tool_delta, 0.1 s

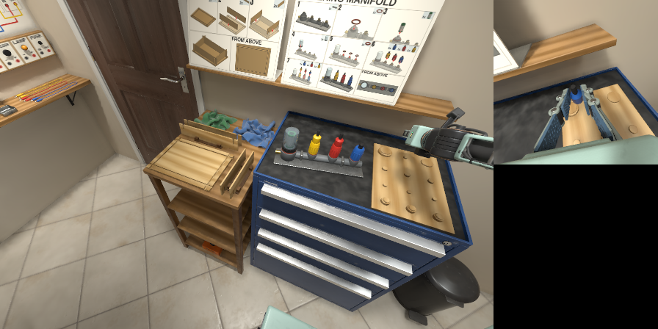R 581 473 592, 38 52 77, 90 0 -44, 25. Base. Camera 609, 0 72 69, 100 0 0

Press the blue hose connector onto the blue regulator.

R492458469503500499487 B500500500
